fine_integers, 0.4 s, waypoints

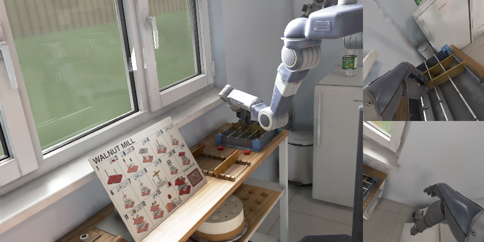R 460 -374 422, 0 0 -100, 100 0 0, 96, tips 15 -12 123, 21 106 124, 4 106 125, -13 107 122, -28 104 102. L 528 -12 58, -2 -8 -100, -27 96 -7, 0, tips 15 -39 124, 24 -52 126, 7 -53 125, -10 -43 56, -22 -42 51. Base. Camera -590 1290 706, 74 -59 -33, -65 -75 -10
45966,-37441,42178,-22192,-22185,-16,9600,1493,-1202,12307,2112,10563,12424,394,10632,12533,-1255,10667,12163,-2815,10435,10223,52842,-1240,5773,4184,-30784,1127,0,1535,-3886,12443,2427,-5219,12593,656,-5292,12540,-984,-4332,5562,-2197,-4164,5085,0,0,0

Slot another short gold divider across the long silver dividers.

45926,-37369,42204,-22202,-22196,-17,9600,1492,-1200,12307,2112,10562,12425,393,10631,12533,-1256,10666,12164,-2815,10434,10224,52842,-1240,4773,4182,-30779,1124,0,1710,-4899,12127,2230,-4691,12383,608,-4844,12334,-995,-4356,5549,-2159,-4165,5080,-22,49,1
